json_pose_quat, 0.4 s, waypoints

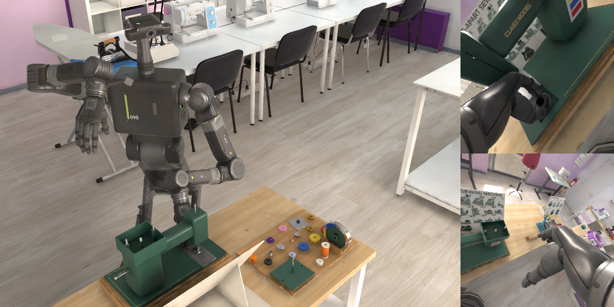R 504 9 534, 0 0 -100, 100 0 0, 96, tips 15 -12 123, 21 106 124, 4 106 125, -13 107 122, -28 104 102. L 408 226 74, 0 0 -100, -87 -48 0, 30, tips 15 -22 124, 24 -68 126, 6 -68 125, -10 -43 56, -22 -42 51. Base. Camera 1722 621 1280, -84 -14 -52, -16 99 -1
{"right": {"position": [0.504, 0.009, 0.534], "rotation": [0.002, -0.707, -0.707, 0.000], "gripper": 0.096, "thumb": [0.015, -0.012, 0.123], "index": [0.021, 0.106, 0.124], "middle": [0.004, 0.106, 0.125], "ring": [-0.013, 0.107, 0.122], "little": [-0.028, 0.104, 0.102]}, "left": {"position": [0.408, 0.226, 0.074], "rotation": [0.001, 0.862, -0.508, -0.002], "gripper": 0.030, "thumb": [0.015, -0.022, 0.124], "index": [0.024, -0.068, 0.126], "middle": [0.006, -0.068, 0.125], "ring": [-0.010, -0.043, 0.056], "little": [-0.022, -0.042, 0.051]}, "base": [0.000, 0.000, 0.000]}

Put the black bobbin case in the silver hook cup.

{"left": {"gripper": 0.038, "thumb": [0.015, -0.018, 0.124], "index": [0.024, -0.074, 0.126], "middle": [0.006, -0.074, 0.125], "ring": [-0.010, -0.042, 0.056], "little": [-0.022, -0.041, 0.052]}}
